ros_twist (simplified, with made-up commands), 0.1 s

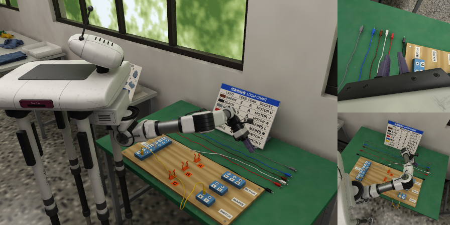R 839 179 153, 54 -45 -71, -33 -89 31, 21. Base. Camera 608 -1119 1080, -13 87 -48, 99 12 -5

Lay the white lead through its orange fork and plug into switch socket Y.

twist: {linear: {x: 0.155, y: -0.038, z: -0.033}, angular: {x: 0.37, y: -0.29, z: -0.52}}
gripper: {position: 0.021}
cmd_vel: {linear: {x: 0.000, y: 0.000}, angular: {z: 0.00}}
